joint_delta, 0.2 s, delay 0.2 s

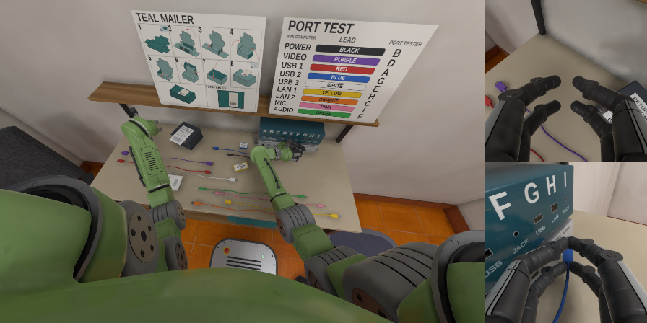R joints -24 5 35 45 79 100 -28, 612 -214 69, 47 -81 -35, -86 -50 0, 0, tips 18 -2 147, 18 7 148, -18 11 147, -18 -7 147. L joints 31 -7 47 79 151 84 -109, 570 519 160, 59 45 -67, 60 -80 0, 13, tips 18 15 146, 18 -14 147, -18 -14 147, -18 14 147. Torso joints 704. Base. Camera 101 10 736, 52 7 -85, 13 -99 0

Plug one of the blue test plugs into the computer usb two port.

R500500501500497503498500t500531478i500456465m500456469r500543467 L500500500500500500500499t500500501i500500500m500500500r500500500 B500500500
